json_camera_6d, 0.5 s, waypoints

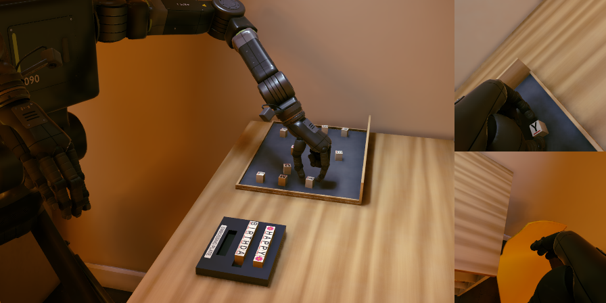R -251 60 788, 0 91 41, 81 24 -54, 96, tips 15 -12 123, 21 106 124, 4 106 125, -13 107 122, -28 104 102. L 202 57 1307, -1 91 40, -90 -18 40, 15, tips 15 -25 124, 15 -68 125, 6 -43 74, -10 -41 66, -21 -39 59. Base. Camera 619, 0 -91 -41
{"right": {"position": [-0.251, 0.060, 0.788], "rotation": [0.592, -0.326, 0.737, 0.806, 0.243, -0.540], "gripper": 0.096, "thumb": [0.015, -0.012, 0.123], "index": [0.021, 0.106, 0.124], "middle": [0.004, 0.106, 0.125], "ring": [-0.013, 0.107, 0.122], "little": [-0.028, 0.104, 0.102]}, "left": {"position": [0.202, 0.057, 1.307], "rotation": [-0.445, 0.360, -0.820, -0.896, -0.185, 0.405], "gripper": 0.015, "thumb": [0.015, -0.025, 0.124], "index": [0.015, -0.068, 0.125], "middle": [0.006, -0.043, 0.074], "ring": [-0.010, -0.041, 0.066], "little": [-0.021, -0.039, 0.059]}, "base": [0.000, 0.000, 0.000]}

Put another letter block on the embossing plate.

{"right": {"position": [-0.252, 0.060, 0.787], "rotation": [0.592, -0.325, 0.737, 0.806, 0.244, -0.540], "gripper": 0.096, "thumb": [0.015, -0.012, 0.123], "index": [0.021, 0.106, 0.124], "middle": [0.004, 0.106, 0.125], "ring": [-0.013, 0.107, 0.122], "little": [-0.028, 0.104, 0.102]}, "left": {"position": [0.202, 0.063, 1.310], "rotation": [-0.442, 0.361, -0.821, -0.897, -0.183, 0.403], "gripper": 0.006, "thumb": [0.014, -0.031, 0.124], "index": [0.016, -0.058, 0.126], "middle": [0.006, -0.043, 0.075], "ring": [-0.010, -0.041, 0.065], "little": [-0.021, -0.039, 0.059]}, "base": [0.000, 0.001, 0.000]}
